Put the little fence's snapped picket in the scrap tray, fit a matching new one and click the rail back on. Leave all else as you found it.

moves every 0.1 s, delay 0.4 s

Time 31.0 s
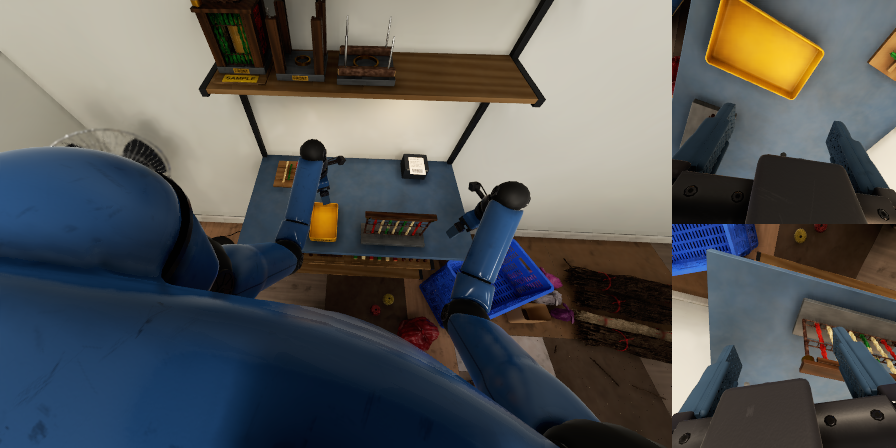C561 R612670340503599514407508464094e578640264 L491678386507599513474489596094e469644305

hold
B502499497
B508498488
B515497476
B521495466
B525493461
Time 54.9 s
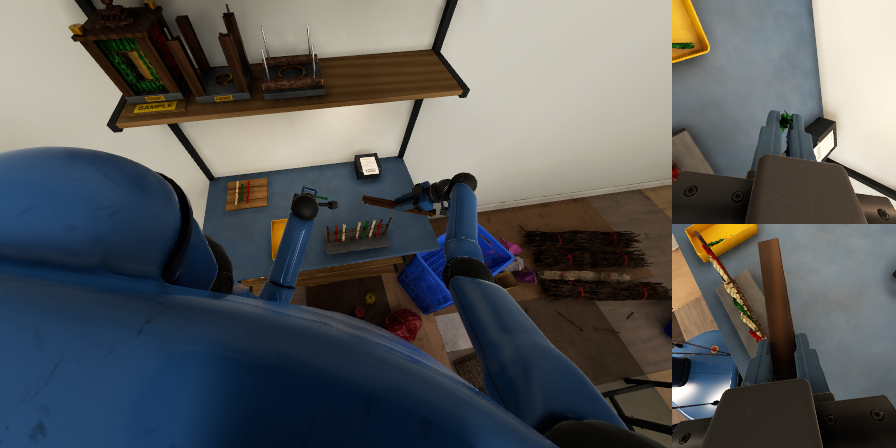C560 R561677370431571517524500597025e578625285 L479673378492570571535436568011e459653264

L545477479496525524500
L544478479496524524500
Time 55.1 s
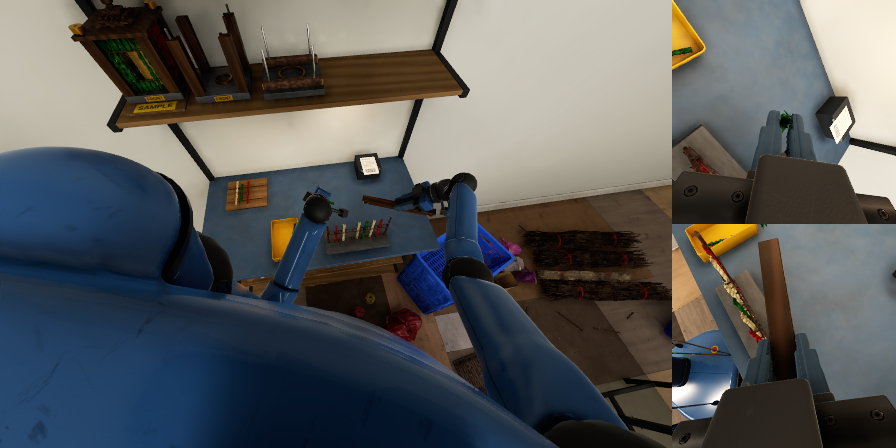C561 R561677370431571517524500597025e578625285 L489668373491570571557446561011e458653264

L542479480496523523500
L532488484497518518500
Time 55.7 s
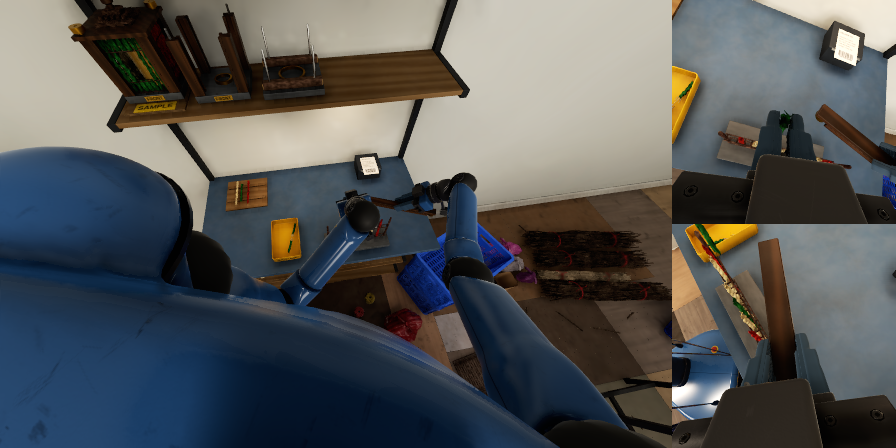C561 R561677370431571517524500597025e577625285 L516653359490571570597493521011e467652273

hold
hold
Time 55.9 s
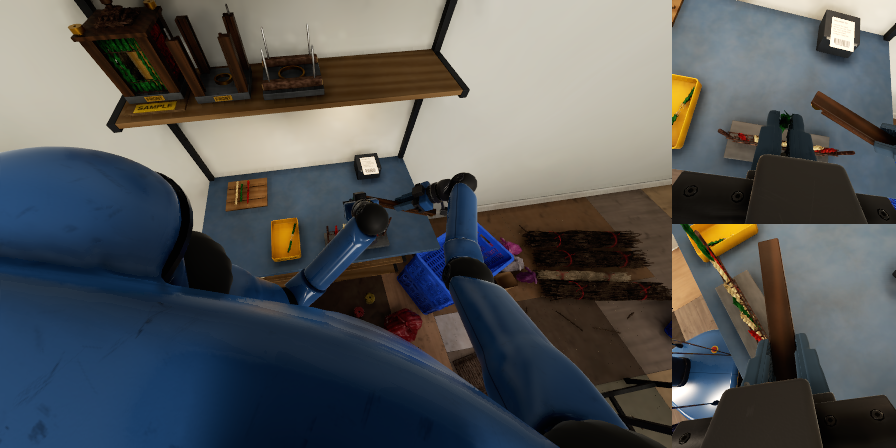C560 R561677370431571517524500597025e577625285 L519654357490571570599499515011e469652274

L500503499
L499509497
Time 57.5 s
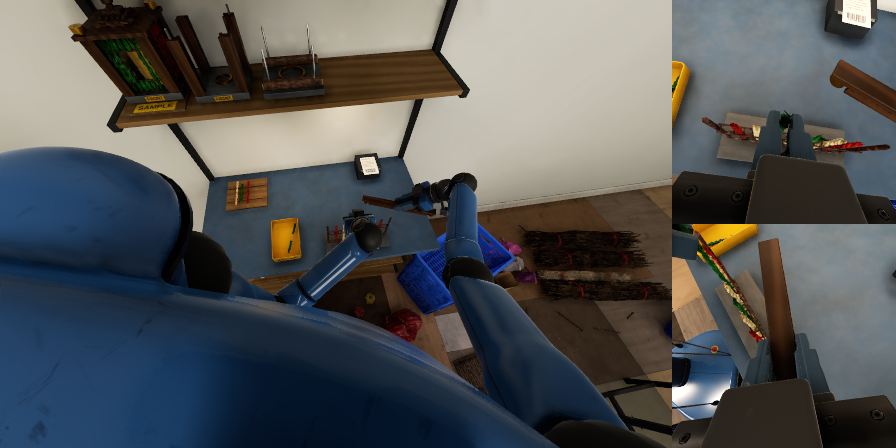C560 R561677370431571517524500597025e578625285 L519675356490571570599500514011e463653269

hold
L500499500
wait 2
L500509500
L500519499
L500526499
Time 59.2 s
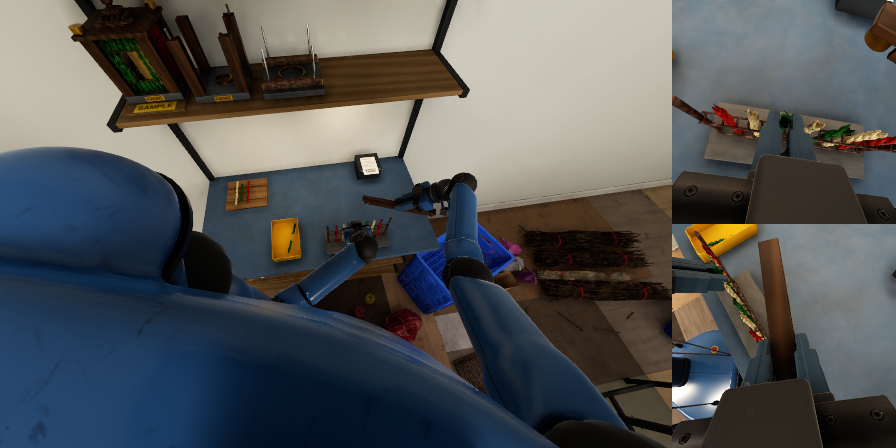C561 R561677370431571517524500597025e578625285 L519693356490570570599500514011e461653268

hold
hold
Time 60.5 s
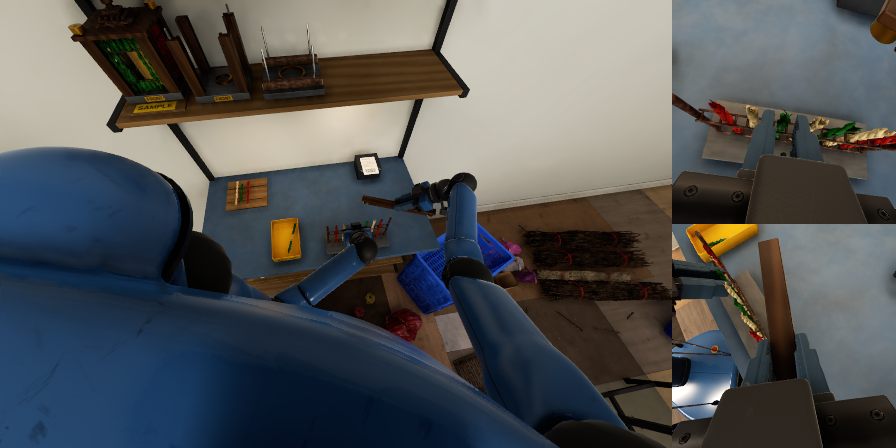C561 R560677370431571516523500597025e577626284 L519695356490570570599500514021e461653267

R454501484500486501500 L491482468499504500500
R465507488500489501500 L487480472499505500500
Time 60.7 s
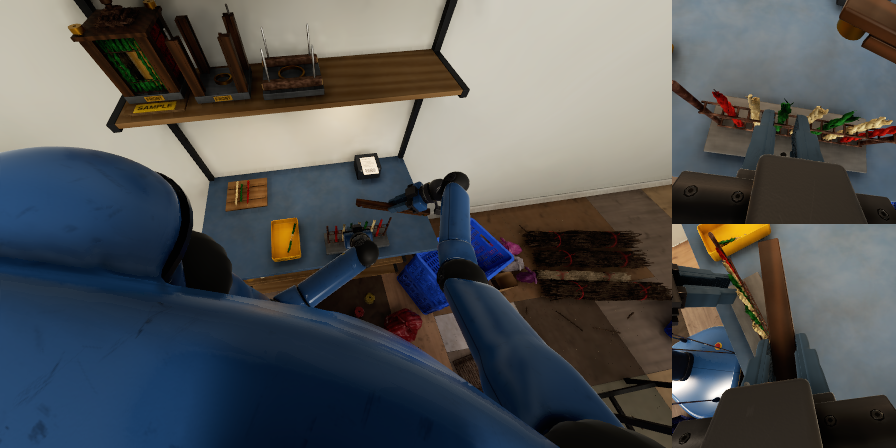C561 R552677367431572510515500599025e573627284 L520694353490570570599500514021e459653267

R479511492500493501500 L487482478500505500500
R492511497 L490487485500504500500
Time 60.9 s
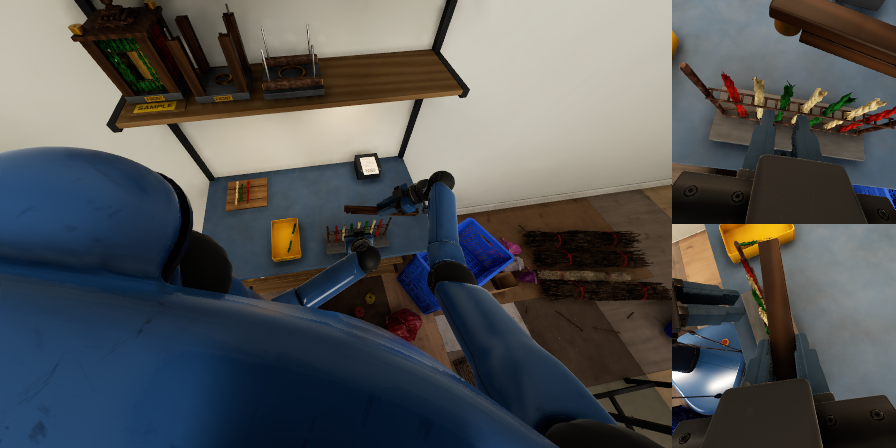C561 R541677363430572502503500600025e568628284 L520693347490570571599500513021e457653265

R500509500 L495492491500503500500
hold
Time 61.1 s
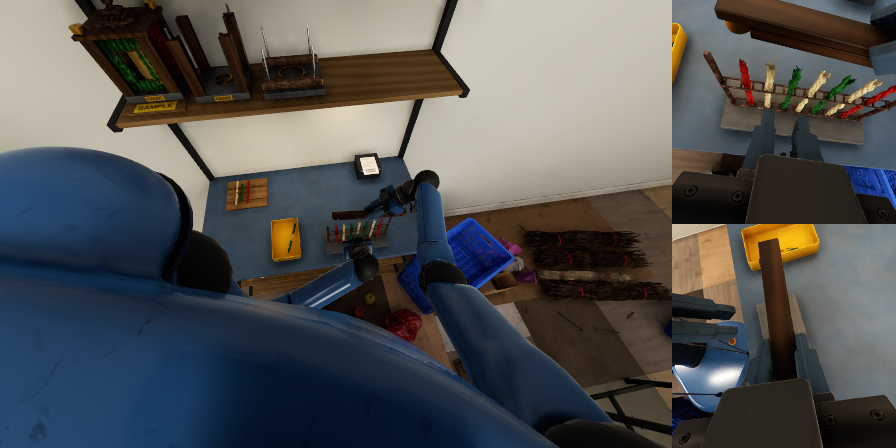C560 R530678360430571494492500600025e564629284 L519689340493571570599500510021e452652263

hold
L500500500
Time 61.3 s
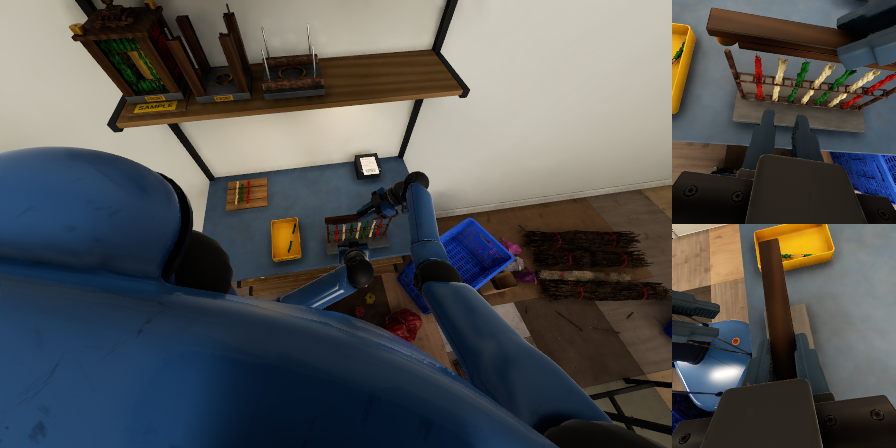C560 R525680358430571490486500599025e562628285 L516684335496571571600500506021e446651261

hold
hold
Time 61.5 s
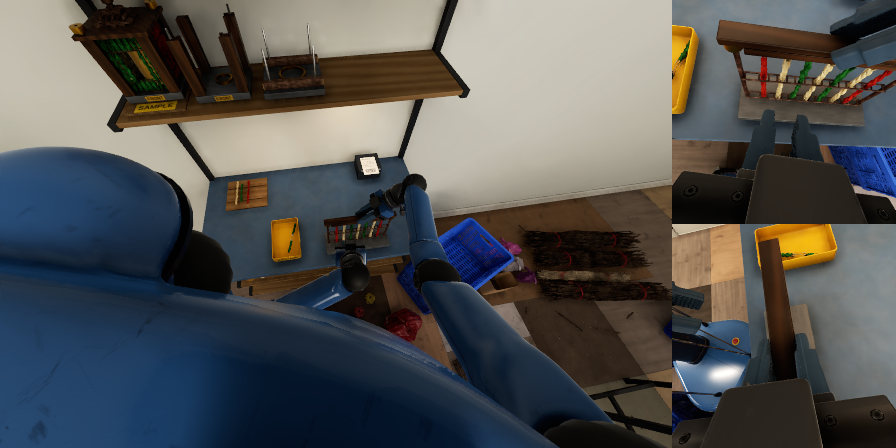C560 R525682358430571490485500599025e562628285 L514682332498571571600500504021e443651260

hold
hold
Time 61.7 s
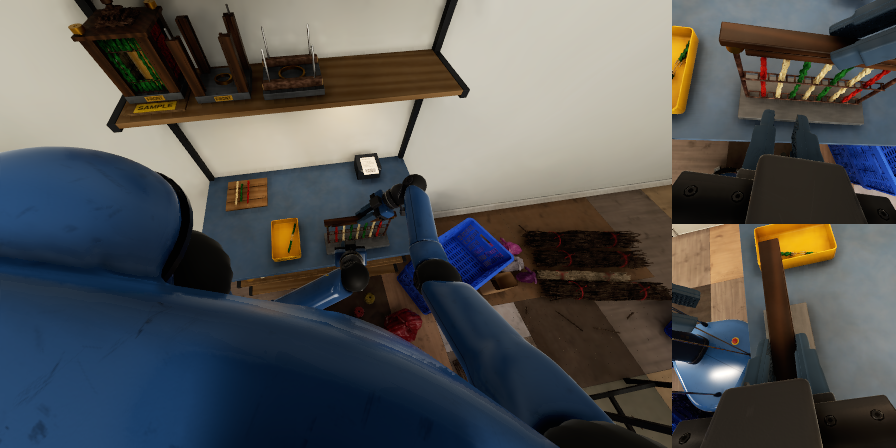C561 R525682358430571490486500599025e561628285 L514682332498571571600500504021e443651259

L500500499
hold
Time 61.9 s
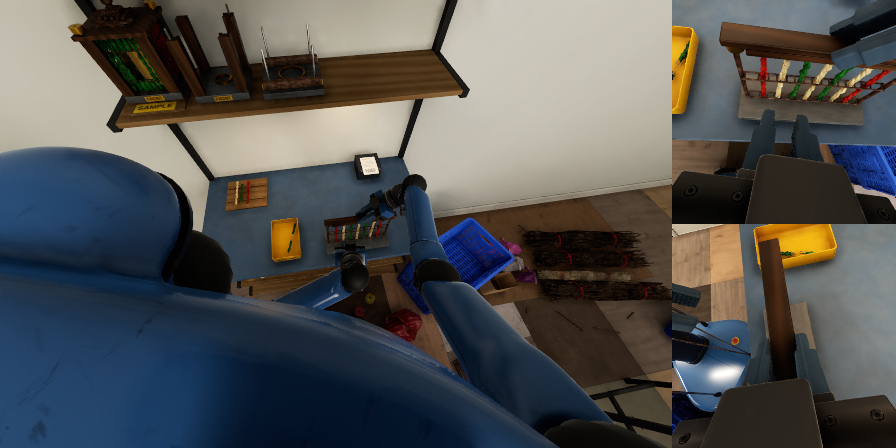C561 R525682358430571490486500599025e561628285 L514682332498571571600500504021e443651259

hold
L499500500
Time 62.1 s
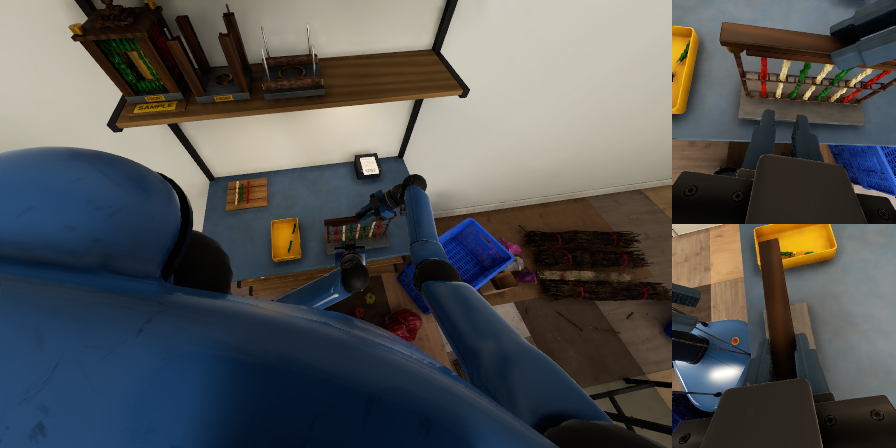C561 R525682358430571490486500599025e561628285 L514682332497571571600500504021e443651259

hold
R499501499 L500500500
R499502499
R499503500
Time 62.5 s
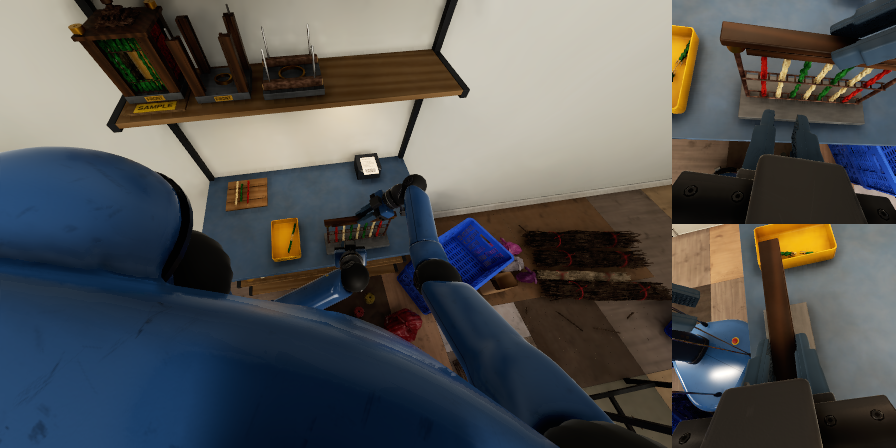C561 R525682358430571490486500599025e561628285 L514682332497571571600500504021e443651259

R499503500500500499500
R500503500
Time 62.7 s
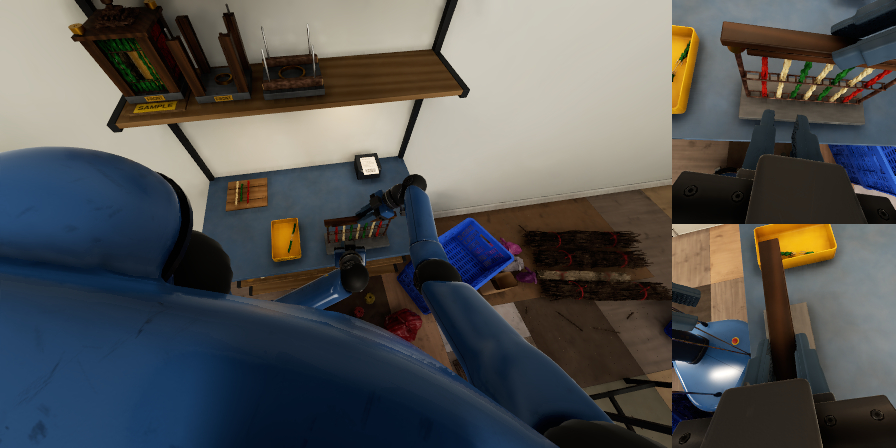C560 R525682358430571490486500599025e562628285 L514682332498571571600500504021e442651259

R500504499
R500505500
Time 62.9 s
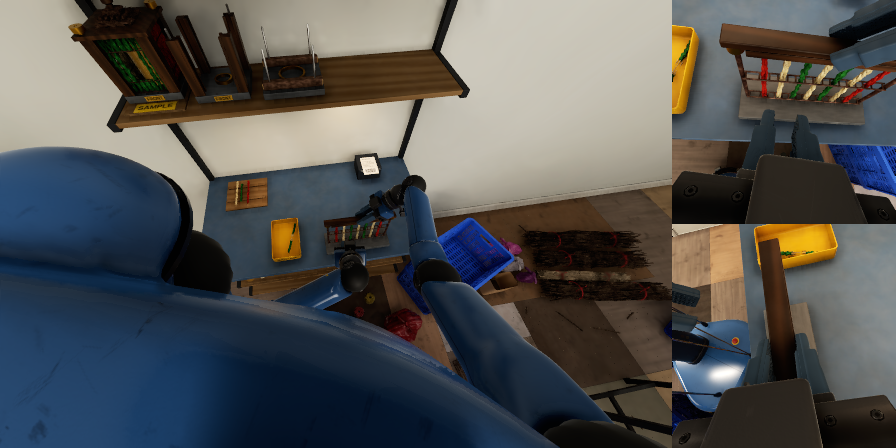C561 R525683358430571490486500599025e561628285 L514683332497571571600500504021e443651259

R500505500
R500505500
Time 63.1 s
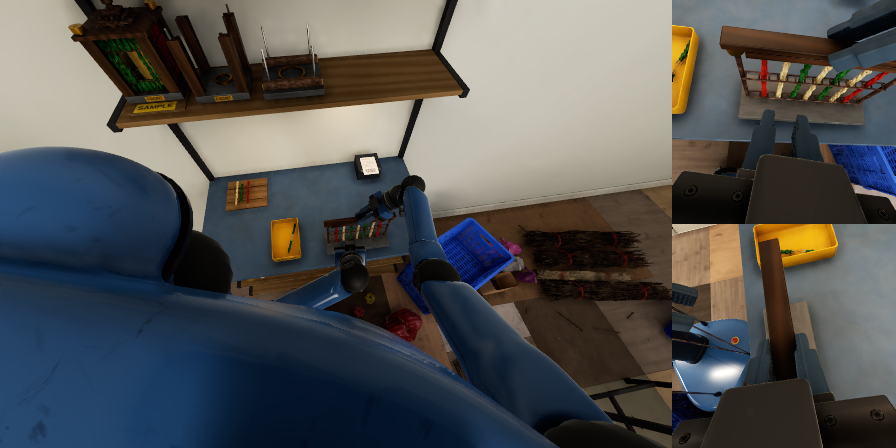C561 R525684358431571490486500599025e561628285 L514683332497571571600500504021e442651259

R500505500
R500505500
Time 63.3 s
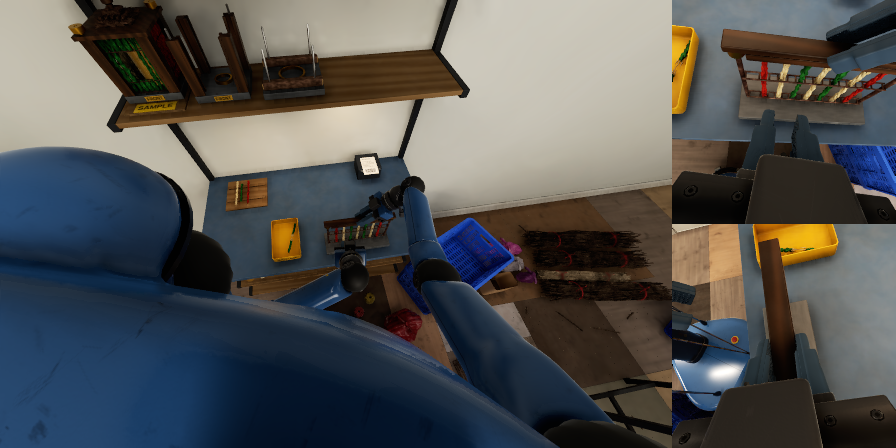C561 R525685358431572490486500599025e561628285 L514683332497571571600500504021e443651259

R500507499
R500509499
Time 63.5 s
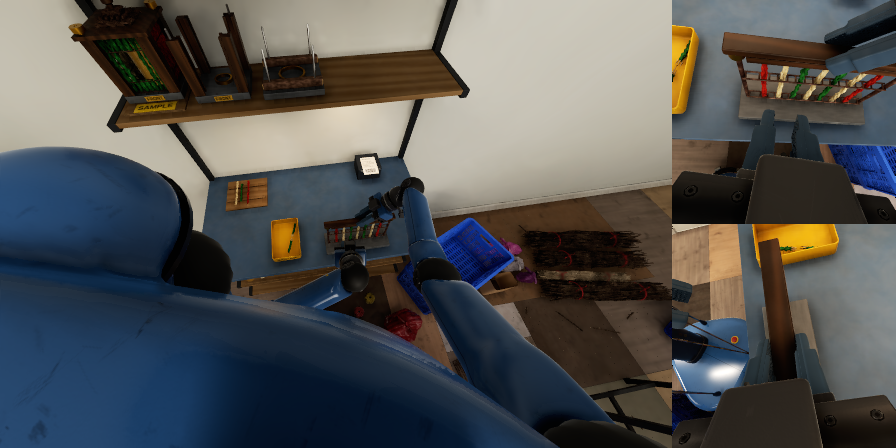C560 R525686358431571490486500599025e561627285 L514683332497571571600500504021e443651259

R500512499
R500514499
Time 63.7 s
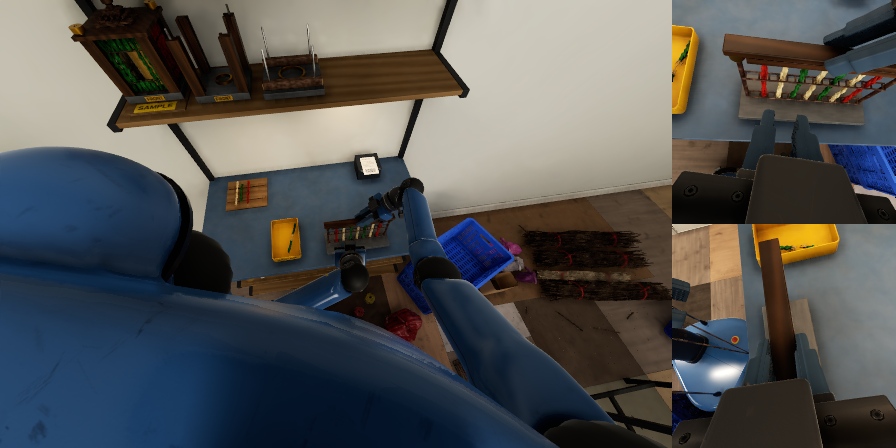C560 R525687358431571490485500599025e561627286 L514683332497571571600500504021e442651260

R500516500
R500518500
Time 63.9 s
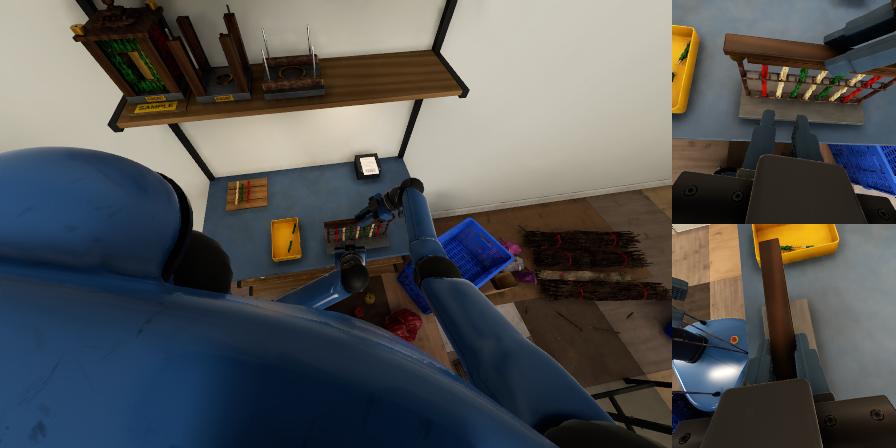C560 R525687358431571490485500599025e561627287 L514682333498571571600500504021e443651260

R501501503500500500500
hold
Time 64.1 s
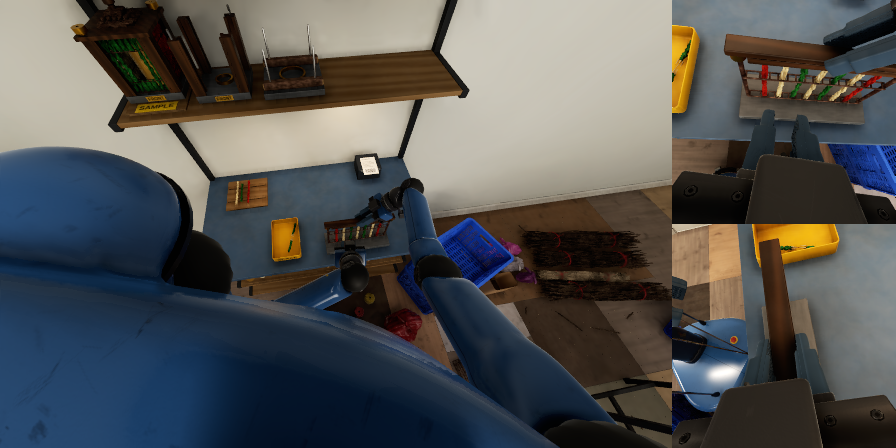C560 R525687359430571490485499599025e562626288 L514682333498570571600500504021e443651261

R500501503
hold
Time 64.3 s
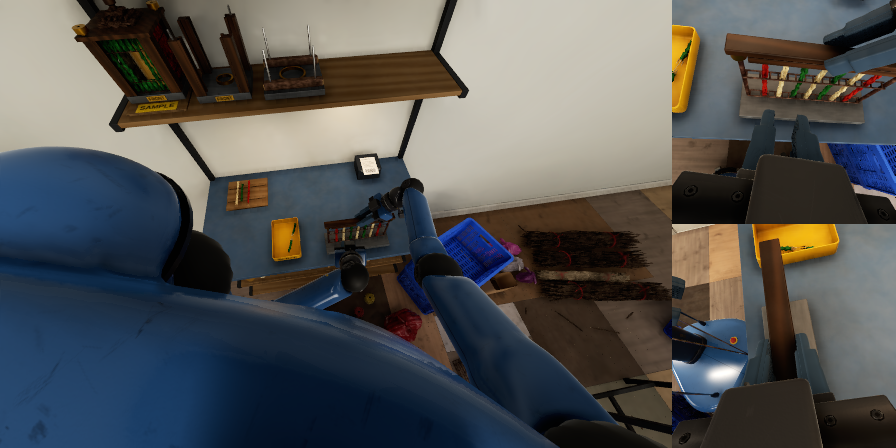C560 R525687360430571490485499599025e562625289 L514682333498570571600500504021e443651261

hold
hold
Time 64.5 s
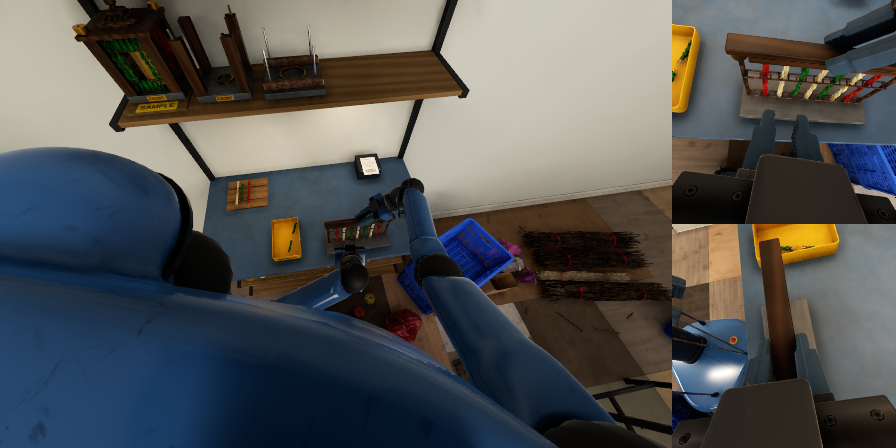C560 R525687359430571490485499599025e562626288 L514682333498571571600500504021e443651260

hold
hold
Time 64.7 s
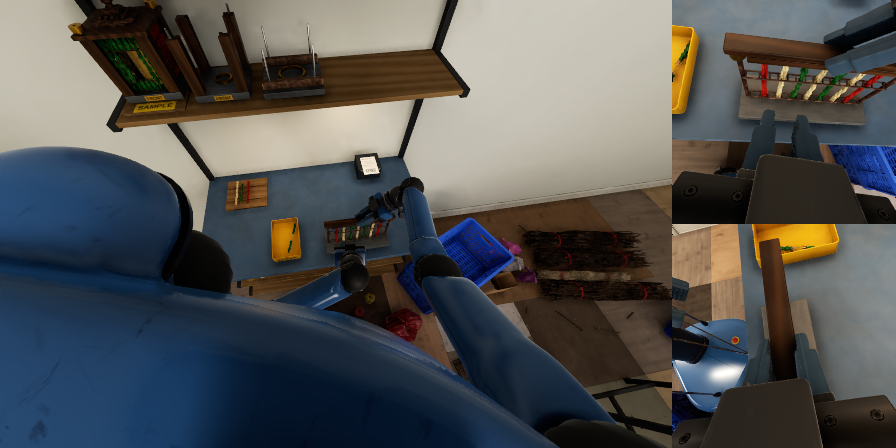C561 R525687358430571489485501599025e562626287 L514682332498571571600500504021e443651259

R501499502
R501497502
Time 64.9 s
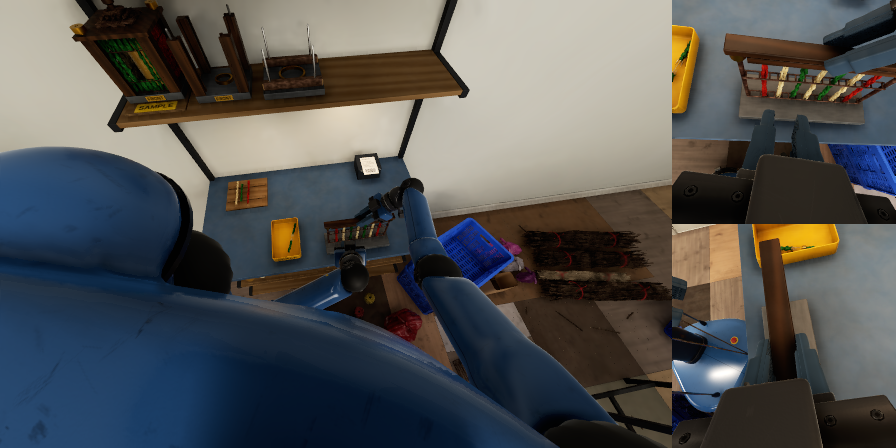C560 R525687359430571490485499599025e561626288 L514682333498570571600500504021e443651260

hold
hold
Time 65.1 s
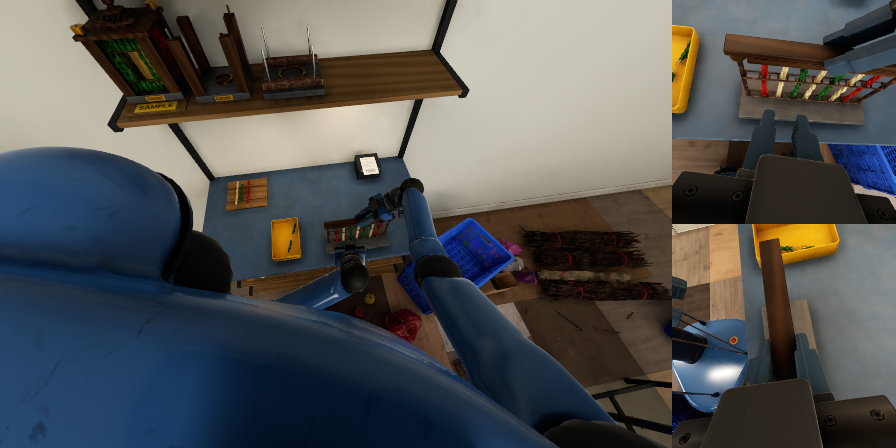C560 R525687358430571490485500599025e561626287 L514682333498571571600500504021e443651260

hold
R500499500500500500500
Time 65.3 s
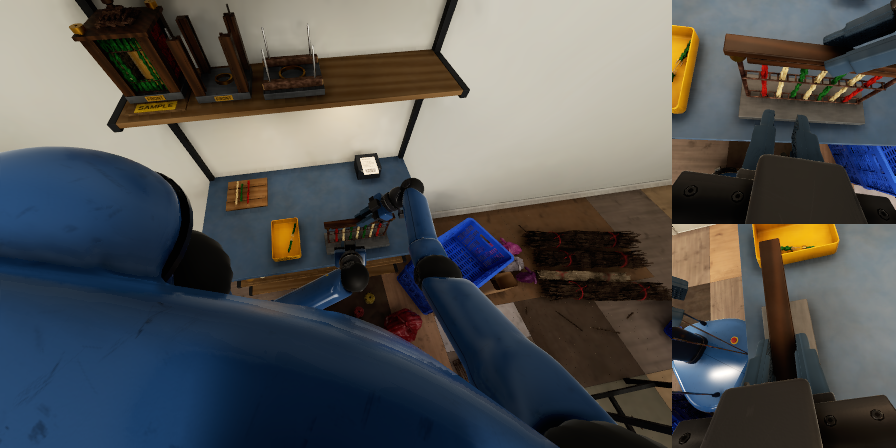C560 R525687358430571490485500599025e562626287 L514682332498571571600500504021e443651260

hold
hold
hold
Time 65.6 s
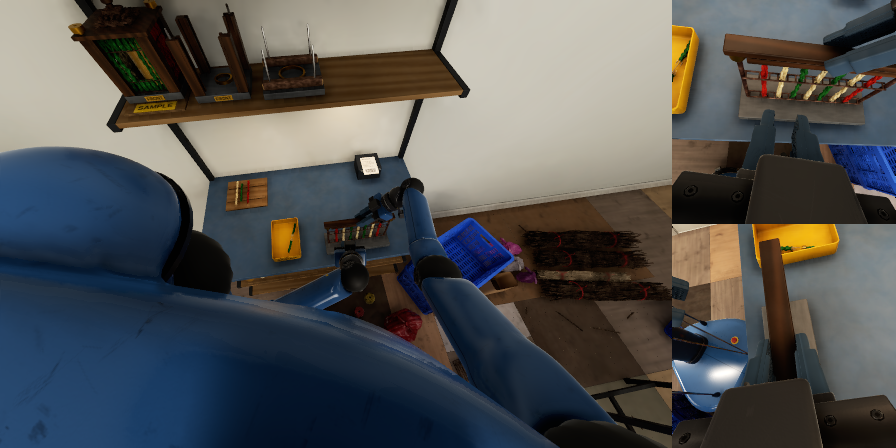C561 R525687358430571489485500599025e561626287 L514682332497571571600500504021e443651259

R500500500
hold
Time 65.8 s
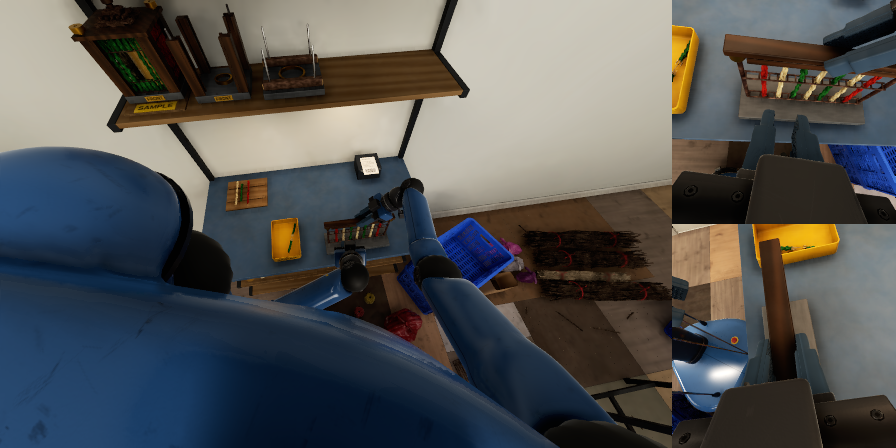C560 R525687358430571490485500599025e561626287 L514682332497571571600500504021e443651260

hold
hold
hold
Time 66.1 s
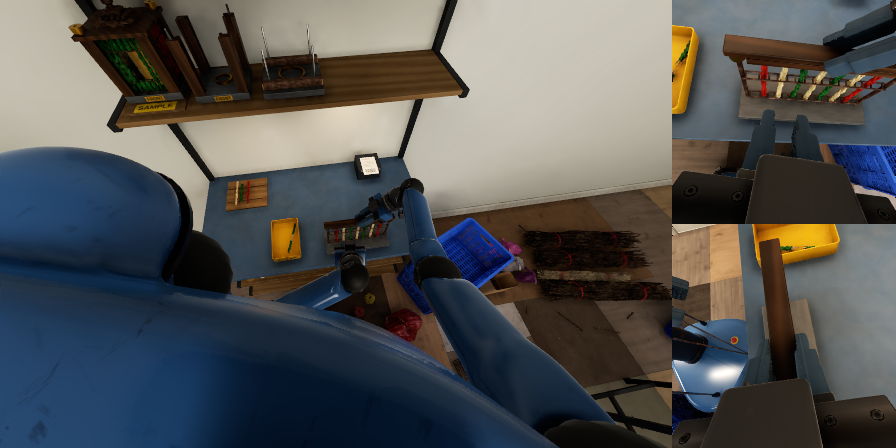C560 R525687358430571490485500599025e561627286 L514682332497571571600500504021e442651260

R500500500500500500531
hold
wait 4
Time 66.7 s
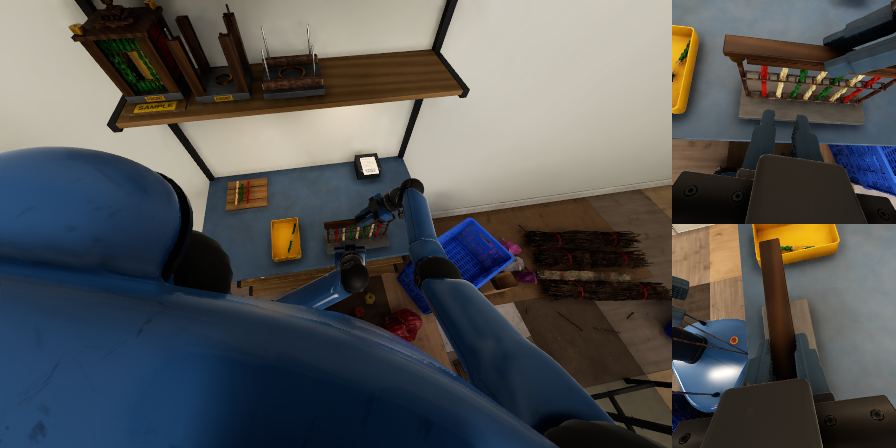C560 R525687358430571490485500599025e561627286 L514683332497571571600500504021e443651260

hold
hold
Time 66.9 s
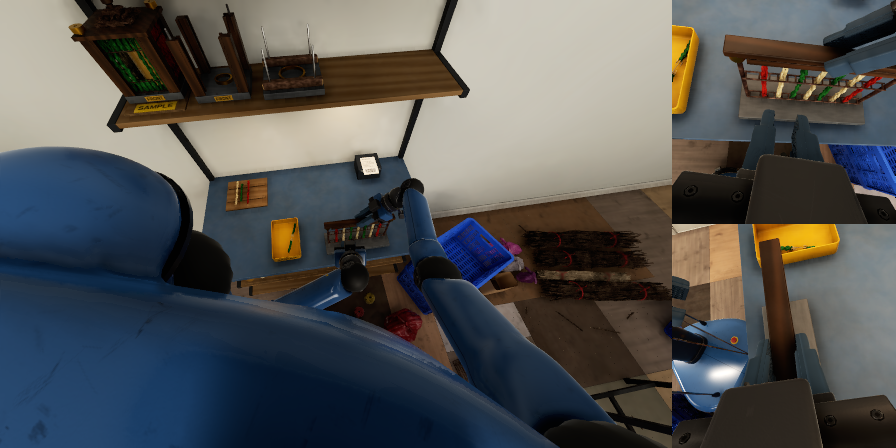C560 R525687358430571490485500599031e561627286 L514683332497571571600500504021e443651259

R501492501
R503479502
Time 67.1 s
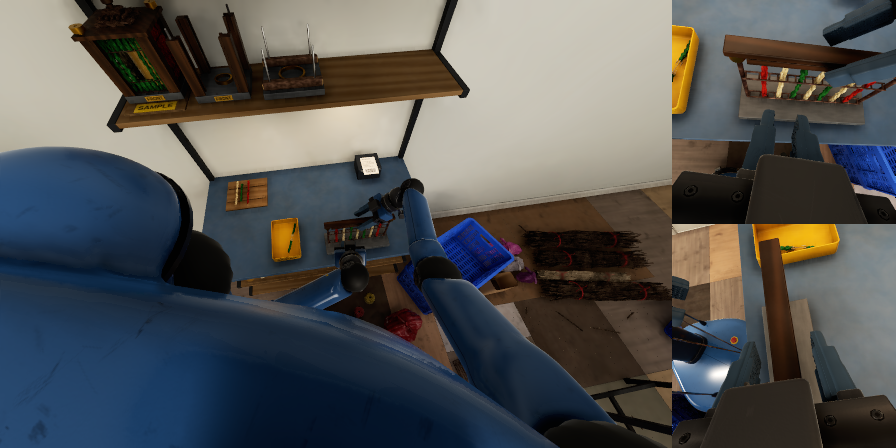C560 R525687358430571490485500599056e561627286 L514683332497571571600500504021e443651259

R509468501500502500500
R517463496500505500500
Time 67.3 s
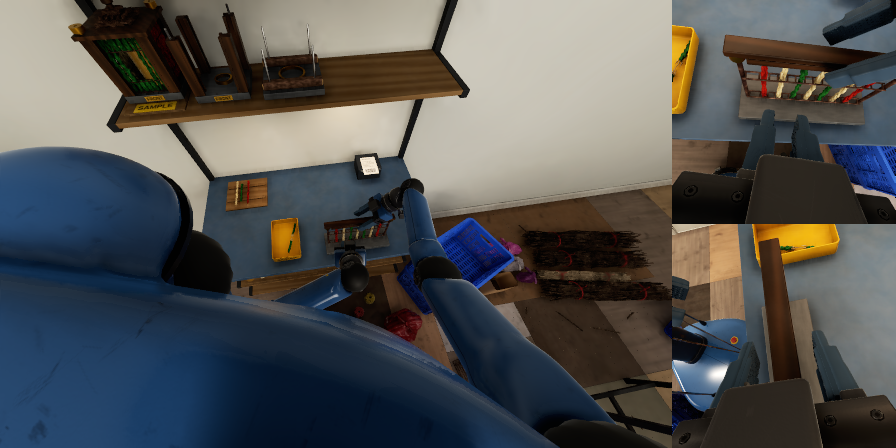C561 R525687358430571490485500599056e561627286 L514683332497571571600500504021e443651259

R524465490500508500500
R528469486500511500500
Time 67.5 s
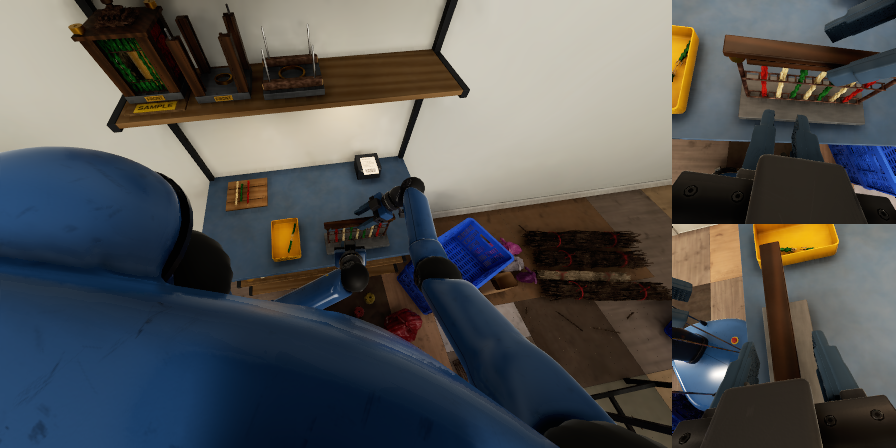C561 R525685358430571490485500599056e561627286 L514683332497571571600500504021e443651259

R527475486500511501500
R521482489500509501500
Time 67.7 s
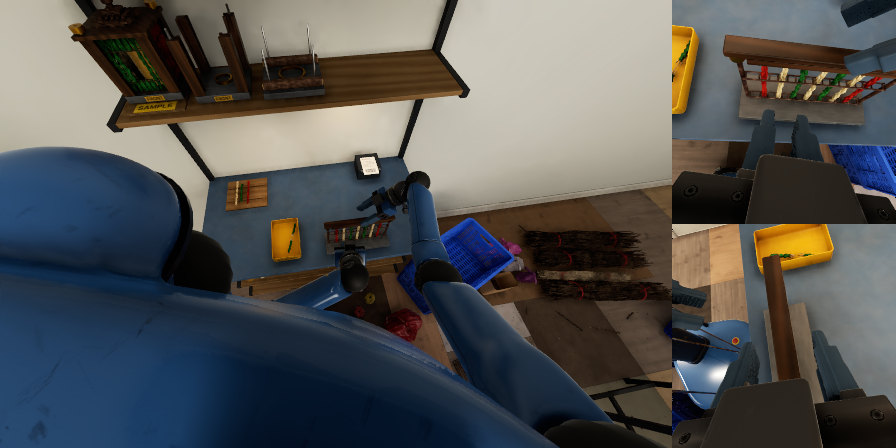C561 R528677358430571491487500599056e562628284 L514683332498571571600500504021e443651259

R512489494500505501500
R504496498499502500500
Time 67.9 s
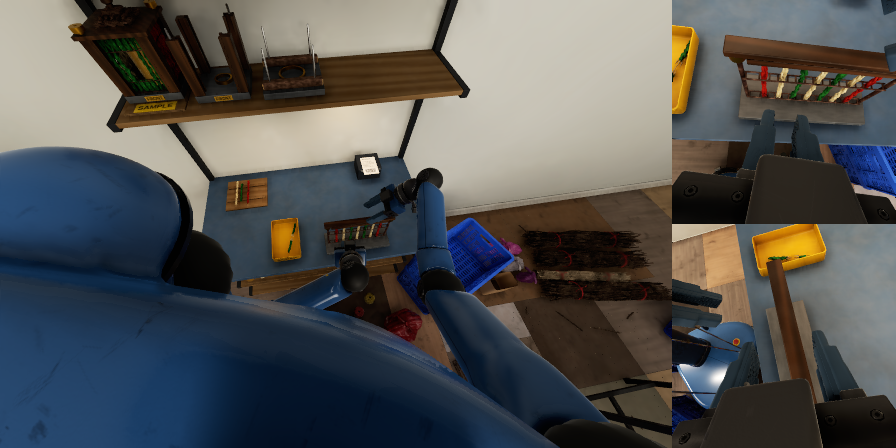C561 R533669356430571497495499600056e564632280 L514683332498571571600500504021e443651259

hold
hold
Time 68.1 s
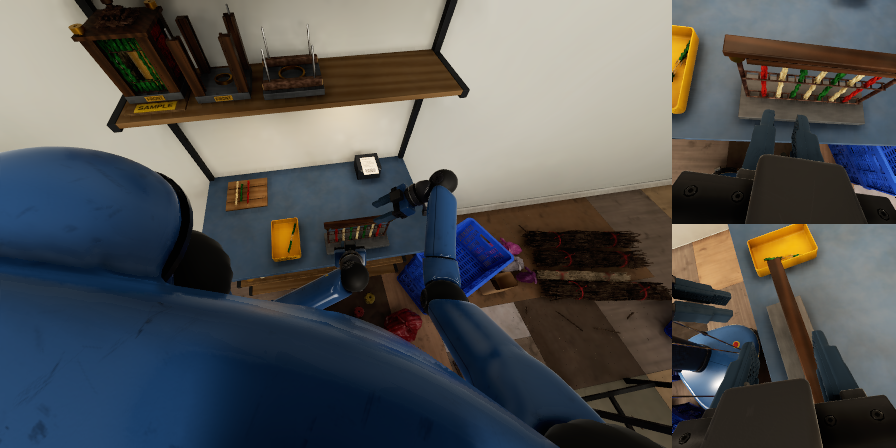C560 R539664353430571503503499600056e566636275 L514682332498571571600500504021e442651260

hold
hold
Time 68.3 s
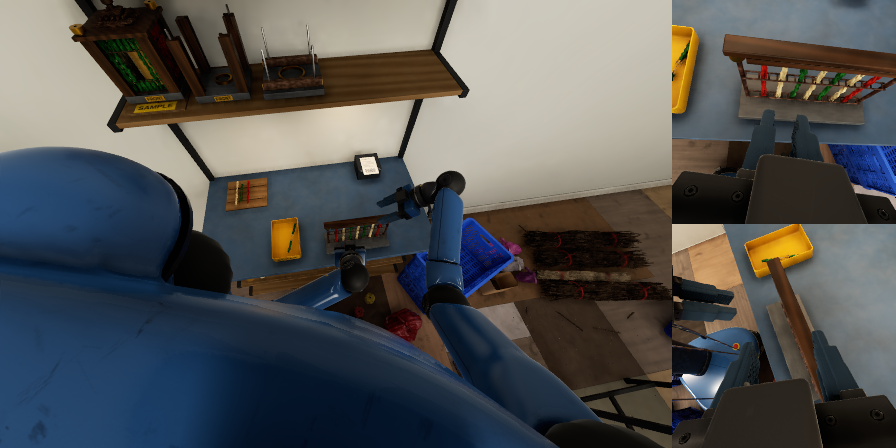C560 R541663352429571505506499600056e567637272 L514682332497571571600500504021e442651260

hold
R501500499
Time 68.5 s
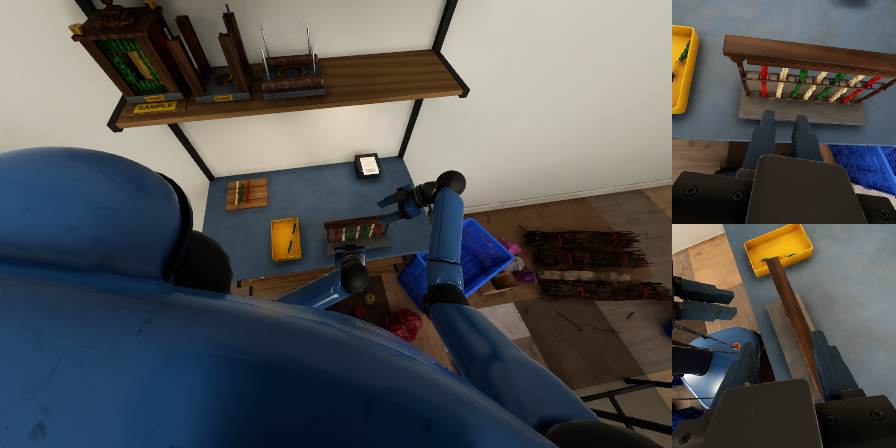C561 R541663352430571505506500600056e568637272 L514683332498571571600500504021e443651259

R501500500
hold
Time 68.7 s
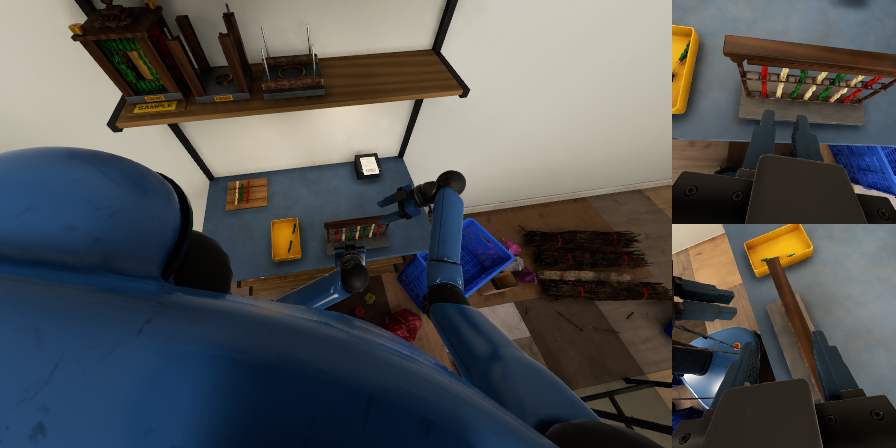C561 R541663352430571505506500600056e568637272 L514683332498571571600500504021e443651259

hold
hold
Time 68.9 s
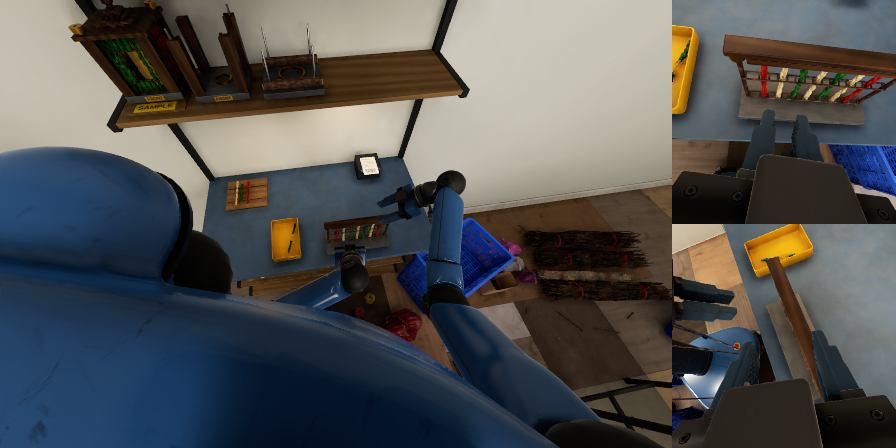C560 R541663352430571505506500600056e567637272 L514683332497571571600500504021e442651260

hold
hold
